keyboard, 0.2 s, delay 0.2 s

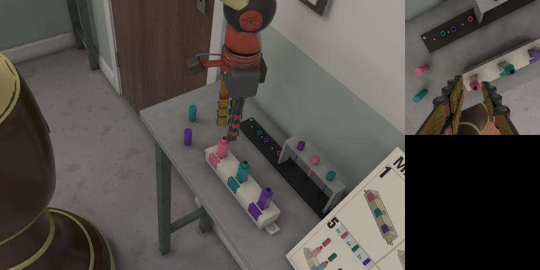R 97 600 548, 1 100 1, 16 1 -99, 31. Base. Camera 729, 5 76 65, 100 -7 0

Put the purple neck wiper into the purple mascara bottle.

> d17 f3 w9 e8 x12
